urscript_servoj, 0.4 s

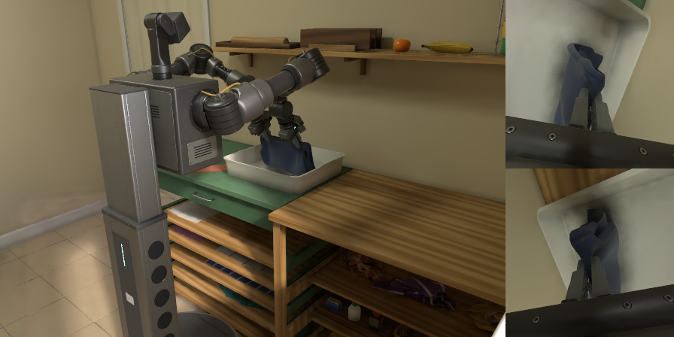R joints 108 11 -121 100 -59 -22 87, 632 -107 169, 57 0 -82, -82 0 -57, 7. L joints 107 4 -121 96 -60 -20 91, 632 63 169, 57 0 -82, 82 0 57, 7. Torso joints 739. Base. Camera -795 -1186 704, 68 65 -34, 68 -73 -4
servoj([1.8773, 0.1935, -2.1111, 1.7497, -1.0236, -0.3891, 1.5271]) # right
rq_move(238) # right
servoj([1.8744, 0.0766, -2.1057, 1.6725, -1.0427, -0.3532, 1.5873]) # left
rq_move(239) # left
set_torso([0.739])
set_base([0.000, 0.000, 0.0000])

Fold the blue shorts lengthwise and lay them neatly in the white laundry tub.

servoj([1.8496, 0.1877, -2.1113, 1.7859, -1.0452, -0.3947, 1.5690]) # right
rq_move(245) # right
servoj([1.8466, 0.0776, -2.1008, 1.7068, -1.0570, -0.3483, 1.6171]) # left
rq_move(243) # left
set_base([0.000, 0.000, -0.0004])
